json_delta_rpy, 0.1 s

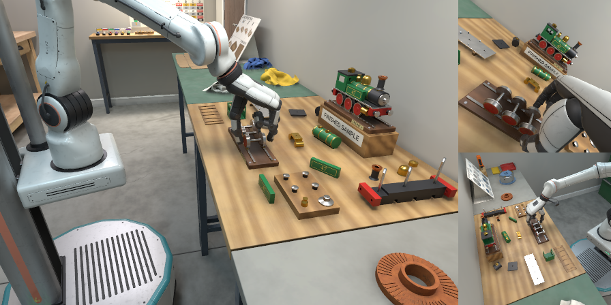R 529 -335 902, 1 0 -100, 97 -22 1, 44, tips 21 22 177, 21 111 178, 9 63 101, -14 58 88, -31 56 80. Base. Camera 131 -967 1260, 39 78 -48, 90 -44 1

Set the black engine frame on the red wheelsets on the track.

{"arm": {"position": {"x": 0.0, "y": -1.9, "z": 9.4}, "rotation": {"roll": 0.0, "pitch": 0.0, "yaw": -0.7}, "little": {"little_x": 0.6, "little_y": 0.1, "little_z": 1.4}}}
